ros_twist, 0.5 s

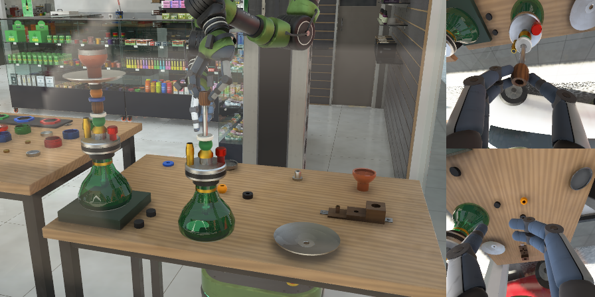R 395 -120 931, 1 18 -98, -100 8 0, 42, tips 0 -66 146, 12 -8 133, -12 -7 134. L 633 -35 1063, 34 -15 -93, 27 96 -5, 21, tips 0 19 145, 12 -20 146, -12 -18 146. Base. Camera 1652 321 1277, -91 -28 -31, -29 96 0

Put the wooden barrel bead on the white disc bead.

right_twist: {linear: {x: 0.000, y: 0.000, z: 0.000}, angular: {x: 0.00, y: 0.00, z: 0.00}}
right_gripper: {position: 0.042}
right_thumb: {thumb_x: 0.000, thumb_y: 0.000, thumb_z: 0.000}
right_index: {index_x: 0.000, index_y: 0.000, index_z: 0.000}
right_middle: {middle_x: 0.000, middle_y: 0.000, middle_z: 0.000}
left_twist: {linear: {x: -0.001, y: 0.000, z: -0.116}, angular: {x: 0.00, y: 0.00, z: 0.00}}
left_gripper: {position: 0.006}
left_thumb: {thumb_x: 0.000, thumb_y: 0.000, thumb_z: 0.000}
left_index: {index_x: 0.000, index_y: 0.000, index_z: 0.000}
left_middle: {middle_x: 0.000, middle_y: 0.000, middle_z: 0.000}
cmd_vel: {linear: {x: 0.000, y: 0.000}, angular: {z: 0.000}}
